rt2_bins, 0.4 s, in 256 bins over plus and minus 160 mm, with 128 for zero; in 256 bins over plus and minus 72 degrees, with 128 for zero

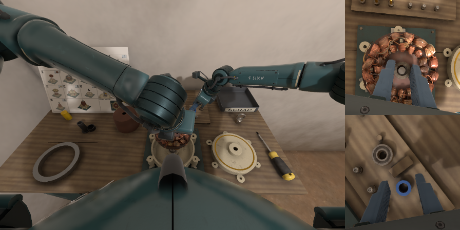R 557 -105 48, 19 37 -91, 89 -46 0, 38. L 334 -1 175, 43 -8 -90, -19 -98 0, 23. Base. Head 0 49. Camera 108 0 490, 66 0 -75, 0 -100 0

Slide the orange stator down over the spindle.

0 128 128 128 128 128 128 166 130 127 81 128 128 128 255 128 128 128 128 128
